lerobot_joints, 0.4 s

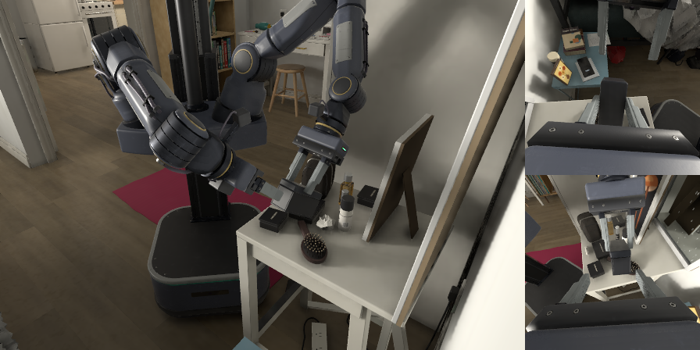R joints -22 81 -3 32 30 86 73, 544 173 827, -43 59 -68, 81 58 0, 84. L joints 48 35 30 105 12 28 88, 504 263 799, 39 -53 -75, -80 -60 0, 46. Torso joints 419. Camera 1126 122 1190, -86 8 -50, 10 99 -1
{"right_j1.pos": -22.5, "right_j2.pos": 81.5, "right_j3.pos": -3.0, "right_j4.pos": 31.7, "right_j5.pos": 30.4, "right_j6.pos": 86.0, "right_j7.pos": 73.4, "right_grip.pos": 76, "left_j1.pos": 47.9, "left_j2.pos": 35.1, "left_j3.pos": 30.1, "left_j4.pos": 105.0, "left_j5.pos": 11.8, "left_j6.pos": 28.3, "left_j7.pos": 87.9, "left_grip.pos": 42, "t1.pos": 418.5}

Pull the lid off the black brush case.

{"right_j1.pos": -22.5, "right_j2.pos": 81.5, "right_j3.pos": -3.0, "right_j4.pos": 31.7, "right_j5.pos": 30.4, "right_j6.pos": 86.0, "right_j7.pos": 73.4, "right_grip.pos": 76, "left_j1.pos": 54.6, "left_j2.pos": 35.8, "left_j3.pos": 37.3, "left_j4.pos": 109.1, "left_j5.pos": 13.0, "left_j6.pos": 26.1, "left_j7.pos": 84.3, "left_grip.pos": 33, "t1.pos": 418.7}
